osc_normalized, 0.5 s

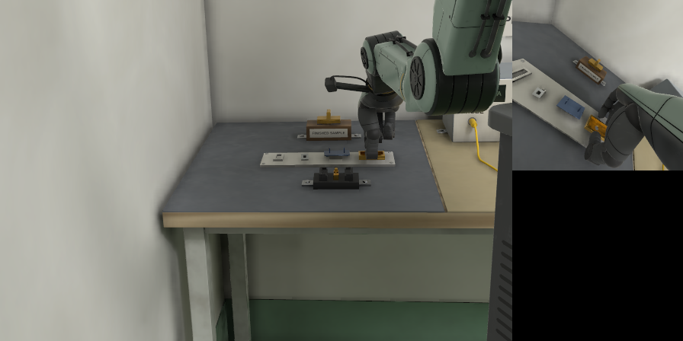R 694 -143 832, 0 0 -100, 91 -42 0, 19, tips 22 30 129, 23 83 131, 8 52 89, -13 48 80. Camera -588 501 1300, 90 -28 -33, -31 -95 -5

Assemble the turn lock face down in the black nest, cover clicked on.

[0.002, 0.000, -0.003, 0.000, 0.000, 0.000, 0.80, -0.001, 0.032, 0.000, 0.006, -0.032, 0.000, 0.000, 0.000, 0.000, 0.000, 0.000, 0.000]
